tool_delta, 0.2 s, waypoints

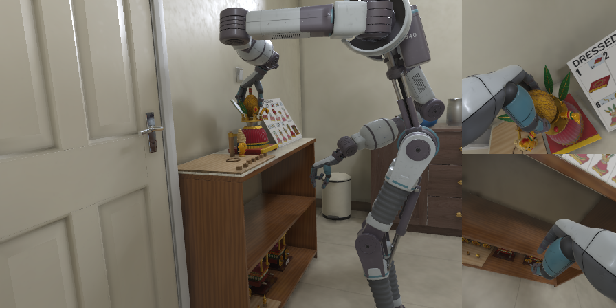R 442 498 1826, -17 98 -9, -79 -8 61, 15, tips 21 33 153, 23 82 155, 9 54 93. L 103 46 1836, -1 100 -1, 86 0 -50, 74, tips 21 -8 153, 30 -102 155, 6 -103 155. Base. Camera 1119, -1 16 99, 100 6 0

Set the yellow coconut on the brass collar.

R500499500500500500501t500501499i500500499m500500500 L500500508501500499486t501473497i500517498m500510499 B500499500
